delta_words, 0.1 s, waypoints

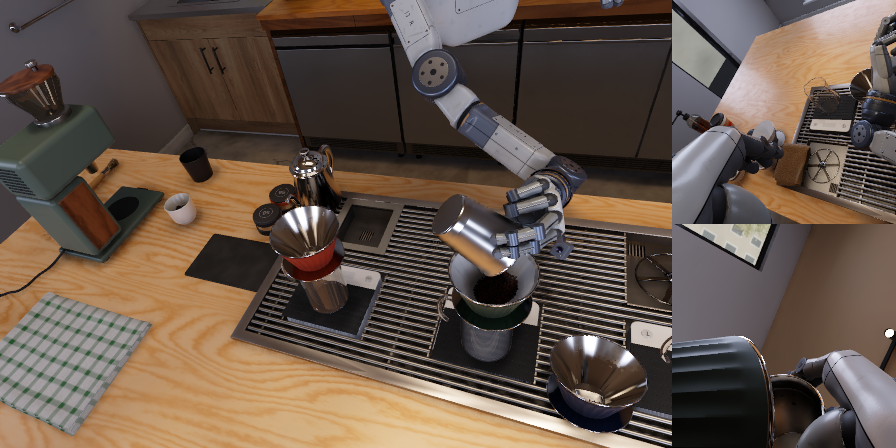R 97 438 384, -94 -12 -32, 33 -52 -78, 63, tips 15 8 124, 24 86 126, 6 87 125, -10 43 56, -22 42 51. L 297 284 699, 0 100 0, -38 0 92, 96, tips 15 12 123, 21 -106 124, 4 -106 125, -13 -107 122, -28 -104 102. Camera 702, -14 69 71, 98 20 0

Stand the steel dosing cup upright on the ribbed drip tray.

R left 12 away 2 tipnear 3 tipright 13 close 14t500515499i500494500m500491499r500500500l501499501 L right 0
